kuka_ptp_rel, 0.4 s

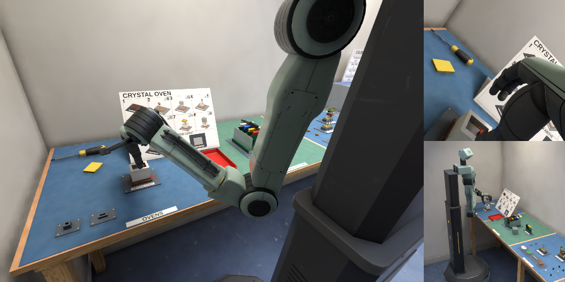R joints -59 0 129 -45 -92 35, 433 295 114, 31 -8 -95, 95 11 31, 73, tips 20 8 149, 31 100 150, 9 100 150, -13 50 74. Torso joints 657. Base. Camera -196 345 483, 77 -43 -46, -46 -89 6

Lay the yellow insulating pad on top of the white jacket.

PTP_REL {A1 12.02, A2 1.49, A3 -0.88, A4 23.55, A5 13.49, A6 -12.81}
GRIP(71.3)
SET_thumb({thumb_x -0.1, thumb_y 3.0, thumb_z 0.0})
SET_ring({ring_x 0.0, ring_y -1.5, ring_z 2.4})
